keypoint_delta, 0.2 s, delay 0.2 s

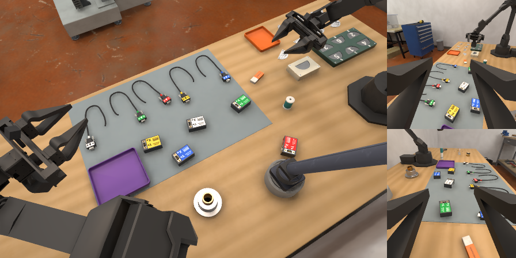R 242 499 585, -84 19 -50, -52 -7 85, 54. L -240 354 244, 62 8 78, 77 10 -63, 45. Camera 678, -4 86 51, 100 5 0

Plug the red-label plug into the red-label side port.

R496491459535532482515540479 L478520589548494376597517423
